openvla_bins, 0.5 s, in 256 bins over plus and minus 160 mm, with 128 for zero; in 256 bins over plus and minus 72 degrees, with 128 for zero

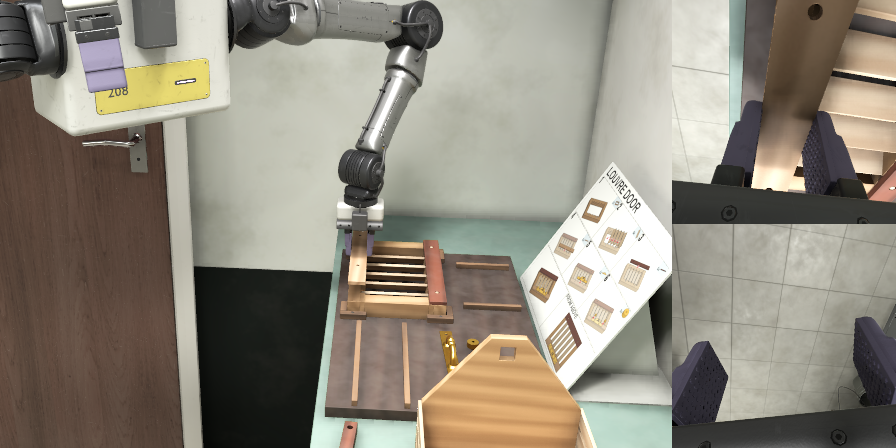R -249 -164 887, 11 94 33, 28 29 -91, 94. L 49 49 1730, -2 92 39, 100 4 -5, 32. Base. Camera 840, 2 -92 -40

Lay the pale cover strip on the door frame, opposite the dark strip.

128 128 128 128 128 128 255 127 134 130 128 128 128 0 128 128 128
